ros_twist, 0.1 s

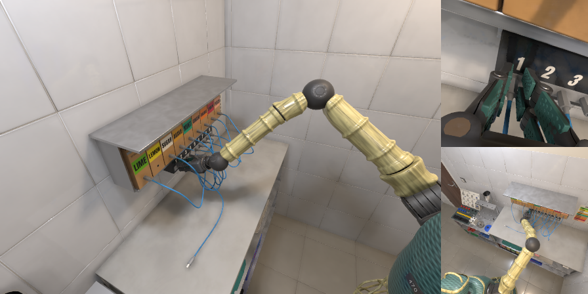R 1003 -469 248, 86 -31 -40, -34 -94 0, 16. Base. Camera 713 314 919, 9 -81 -57, -99 -10 -2

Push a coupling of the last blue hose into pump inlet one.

twist: {linear: {x: 0.013, y: -0.007, z: -0.005}, angular: {x: 0.00, y: 0.00, z: 0.00}}
gripper: {position: 0.000}
cmd_vel: {linear: {x: 0.000, y: 0.000}, angular: {z: 0.00}}
